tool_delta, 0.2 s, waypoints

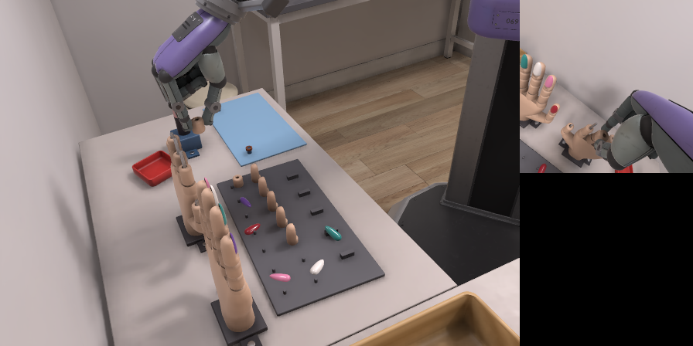R -115 301 515, 0 100 0, -92 0 -39, 0, tips 15 36 122, 16 62 122, 7 32 71, -8 28 65, -17 31 57. Base. Camera 1312, -7 61 79, 99 11 0

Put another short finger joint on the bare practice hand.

R487526488500500500500t502515495i502485496m500501499r499501498l500500500 B500500500
